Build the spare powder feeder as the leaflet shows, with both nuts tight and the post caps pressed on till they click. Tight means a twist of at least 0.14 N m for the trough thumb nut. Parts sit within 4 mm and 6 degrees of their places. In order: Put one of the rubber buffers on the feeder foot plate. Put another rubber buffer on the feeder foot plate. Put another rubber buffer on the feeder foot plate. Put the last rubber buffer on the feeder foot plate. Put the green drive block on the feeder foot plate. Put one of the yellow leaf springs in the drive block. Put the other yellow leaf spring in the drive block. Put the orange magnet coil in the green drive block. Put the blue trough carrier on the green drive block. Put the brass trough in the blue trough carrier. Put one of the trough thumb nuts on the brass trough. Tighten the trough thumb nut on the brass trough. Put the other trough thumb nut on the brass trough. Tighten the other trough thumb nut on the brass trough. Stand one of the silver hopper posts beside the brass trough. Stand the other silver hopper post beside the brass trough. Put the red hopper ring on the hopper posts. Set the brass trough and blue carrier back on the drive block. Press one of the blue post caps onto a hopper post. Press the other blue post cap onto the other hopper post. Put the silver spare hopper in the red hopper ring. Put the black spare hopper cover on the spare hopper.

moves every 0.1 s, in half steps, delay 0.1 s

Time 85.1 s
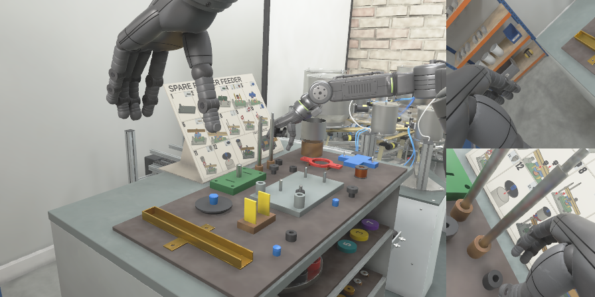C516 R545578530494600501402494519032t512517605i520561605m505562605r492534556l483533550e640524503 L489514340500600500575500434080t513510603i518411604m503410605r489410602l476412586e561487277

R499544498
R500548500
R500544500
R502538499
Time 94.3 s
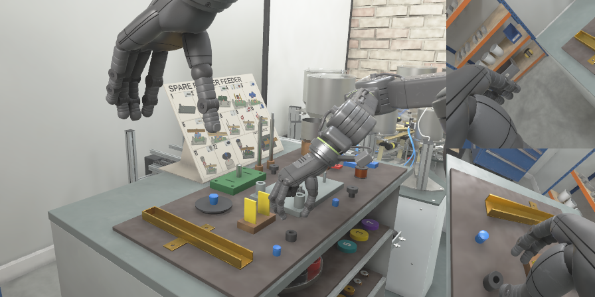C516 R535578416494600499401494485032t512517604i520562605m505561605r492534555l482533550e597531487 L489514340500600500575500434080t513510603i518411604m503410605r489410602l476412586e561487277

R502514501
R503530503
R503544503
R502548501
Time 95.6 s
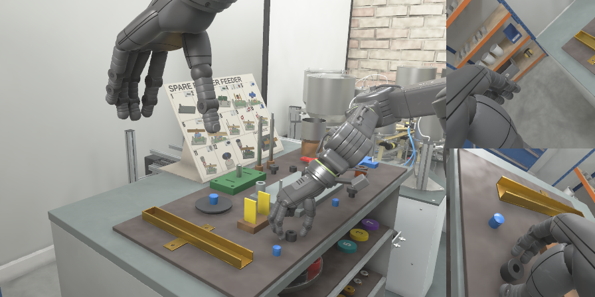C516 R535589417494600499401494485030t512518604i520560606m505561605r492534555l482533550e599539486 L489514340500600500575500434080t513510603i518411604m503410605r489410602l476412586e561487277

Rt500512500m500489500
Rt501505499i499497499m500498499
R502500499t502511496i498495497m500497497r500500498l500500498
Rt502519492i498491496m499493496
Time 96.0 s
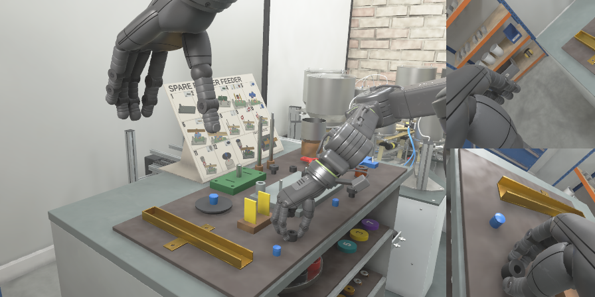C516 R535589417494600499401494485016t513525604i520554605m505554604r492534555l482533550e599539486 L489514340500600500575500434080t513510603i518411604m503410605r489410602l476412586e561487277

Rt502520493i498489497m499491497r500500497l501500498
R502496501l501501498
R503476503t502517494i498489496r500500498
R503452510r500500498l500500498e500466513
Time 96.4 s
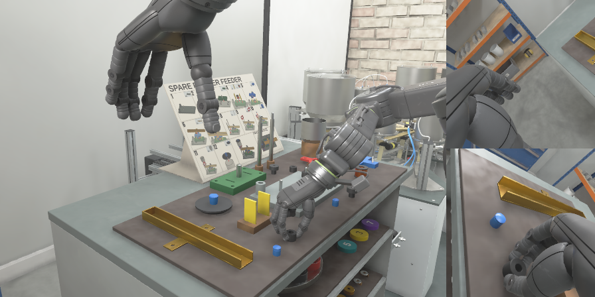C516 R535589417494600499401494485013t513527604i520553605m504553605r492534552l482534547e599539486 L489514340500600500575500434080t513510603i518411604m503410605r489410602l476412586e561487277

R504432536t501517493r500500498l500500498e517448528
R505426567e540438545
R506438600r500500498l500500498e568444555
R509454622e588450558
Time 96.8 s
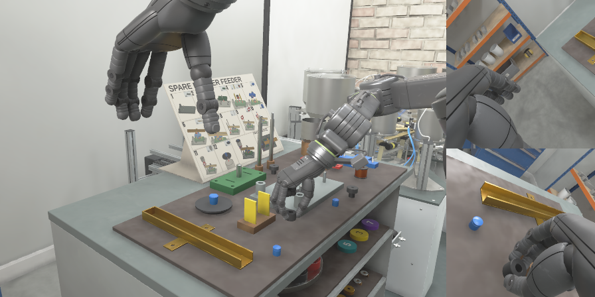C516 R535578425494600499401494485013t513527603i520553605m504553604r492533550l482534545e604530492 L489514340500600500575500434080t513510603i518411604m503410605r489410602l476412586e561487277

R509468633e594458552
R509474637r500501499l500501499e591460542
R509476637e589466534
R508478635e586466529
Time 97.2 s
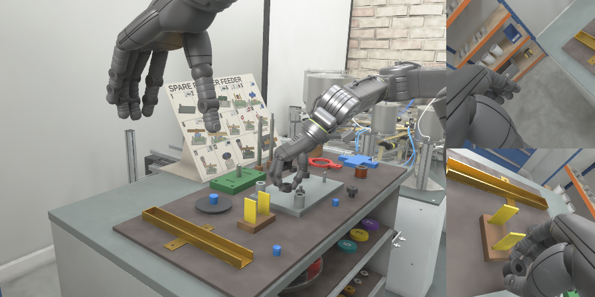C516 R536573447494600499401494485013t512527603i520553605m504553604r492534548l482535543e619523500 L489514340500600500575500434080t513510603i518411604m503410605r489410602l476412586e561487277

R509484631
R507492619t501517494m501492496r500501499
R506508586
R504522549
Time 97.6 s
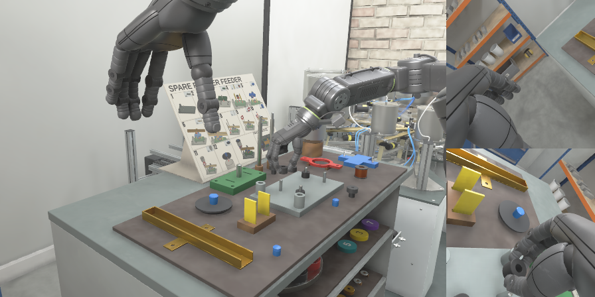C516 R537571465494600499401494485013t512527603i520553605m505553604r492535548l482535543e628520502 L489514340500600500575500434080t513510603i518411604m503410605r489410602l476412586e561487277

R504528520
R504526505
R502516501
hold
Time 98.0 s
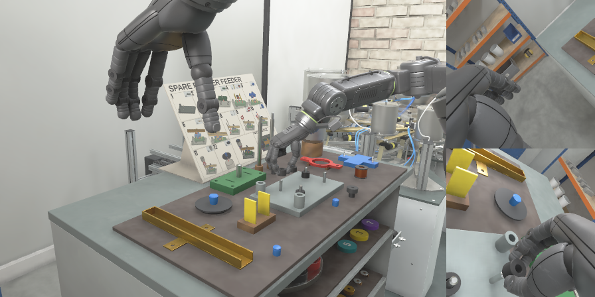C516 R537575469494600499401494485014t512526604i520553605m505553604r492535547l482535543e631522502 L489514340500600500575500434080t513510603i518411604m503410605r489410602l476412586e561487277

R502502499
hold
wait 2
R501504498
R499508496502500501500
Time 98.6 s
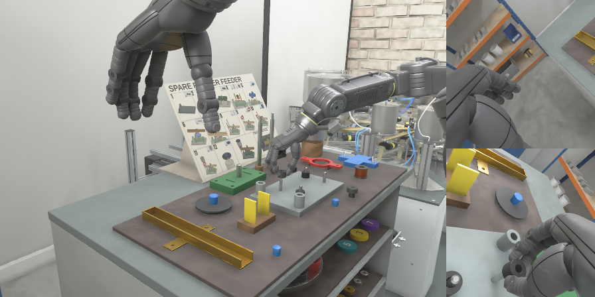C516 R537576469494600499401494485014t512526604i520553605m505553604r492535547l482535543e631522502 L489514340500600500575500434080t513510603i518411604m503410605r489410602l476412586e561487277

R499512498
R499514498502500499500
R502514499
R502514499
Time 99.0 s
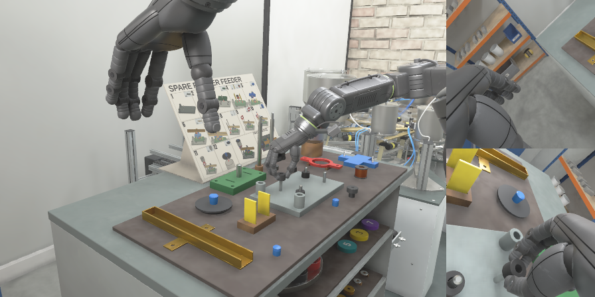C516 R537578469494600500401494485014t512526604i520553605m505553604r492535547l482535543e630523502 L489514340500600500575500434080t513510603i518411604m503410605r489410602l476412586e561487277

R504518499
R504524499
R504528499
R502528499
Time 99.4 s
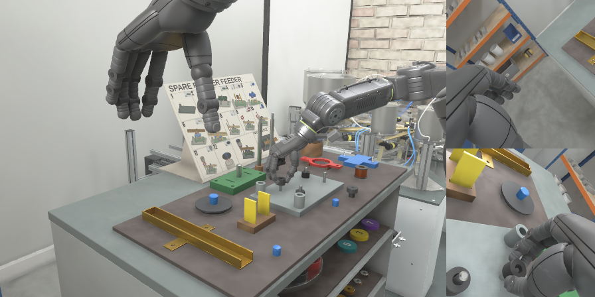C516 R537582469495600500401495485014t512526604i520552605m505553604r492535547l482535543e630525502 L489514340500600500575500434080t513510603i518411604m503410605r489410602l476412586e561487277

R502524499
R502518501
hold
hold
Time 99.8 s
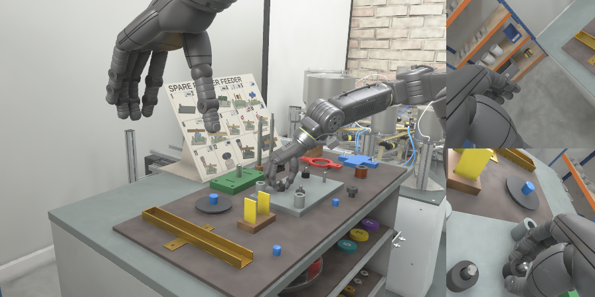C516 R537585469495600500401495485014t511526604i520552605m505553604r492535547l482535543e629527501 L489514340500600500575500434080t513510603i518411604m503410605r489410602l476412586e561487277

hold
R502500499t501509498i499495499m500496499
R502498499t500499500i500499500m500499500
Ri500501500m500501500
Rt500499500i500502500m500502500
Rt500499500i500502500m500502500
R502494499t500498500i500503500m500503500
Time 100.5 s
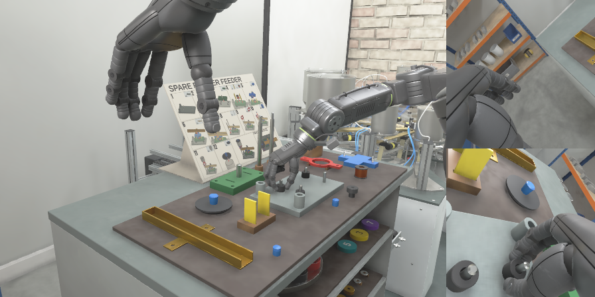C516 R537585469495600500401495485019t511524604i520555605m505555605r492535547l482535543e629527501 L489514340500600500575500434080t513510603i518411604m503410605r489410602l476412586e561487277

R502474499t501494500i500505500m500505500r500499503l500500501
R503450503l500498504e501468504
R508424514r500498504l500499503
R515412531r500500505
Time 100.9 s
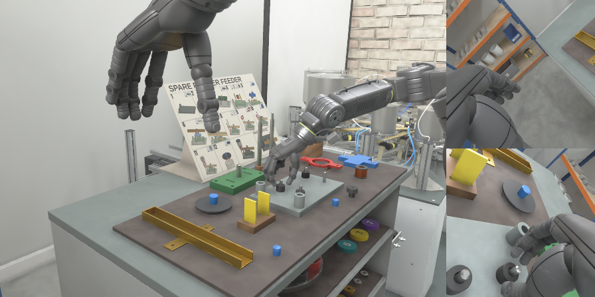C516 R537579469495600501401495485029t512519604i520560605m505560605r492534551l482533546e630524502 L489514340500600500575500434080t513510603i518411604m503410605r489410602l476412586e561487277

R526430561i500501500r500500504l500500501
R535460590l500500502
R543488612498500501500r500500502
R545504620l501499503
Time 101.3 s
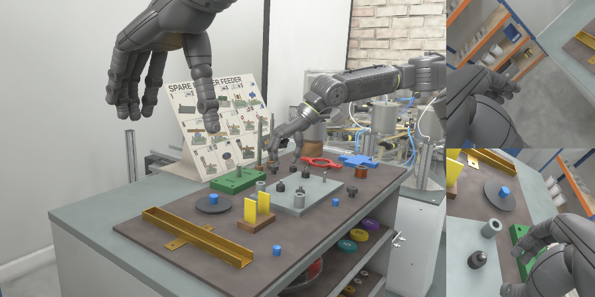C516 R541571482495600500401495485030t512518604i520561605m505560605r492534555l481534548e639519503 L489514340500600500575500434080t513510603i518411604m503410605r489410602l476412586e561487277

R547512624
R546514622e548506499
R546516622e537506498
R544516614500500500500e530506497
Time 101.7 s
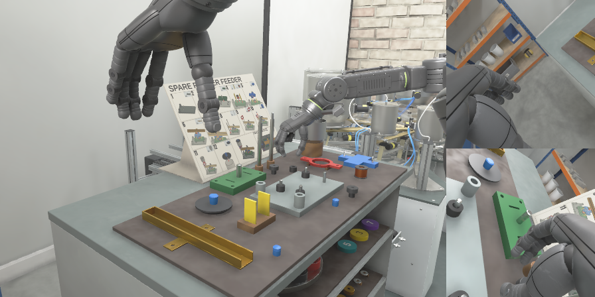C516 R549573502494600499401494485030t512518604i520561605m505560605r492534556l482532550e647520503 L489514340500600500575500434080t513510603i518411604m503410605r489410602l476412586e561487277

R536522589
R526528559
R513522530
hold
